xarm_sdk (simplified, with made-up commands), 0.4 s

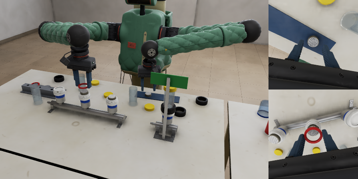R 901 2 158, 0 0 -100, 0 -100 0, 46. L 643 222 47, 0 0 -100, 35 -94 0, 50. Base. Camera 1670 494 612, -83 -28 -48, -33 95 1
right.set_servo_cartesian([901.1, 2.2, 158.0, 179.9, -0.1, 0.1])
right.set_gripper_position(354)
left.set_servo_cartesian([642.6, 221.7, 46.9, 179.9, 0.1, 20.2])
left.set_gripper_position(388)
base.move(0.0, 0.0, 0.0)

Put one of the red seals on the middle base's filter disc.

right.set_servo_cartesian([902.3, 2.2, 129.4, 180.0, -0.1, 0.0])
right.set_gripper_position(260)
left.set_servo_cartesian([643.1, 221.2, 22.2, 179.8, 0.2, 20.0])
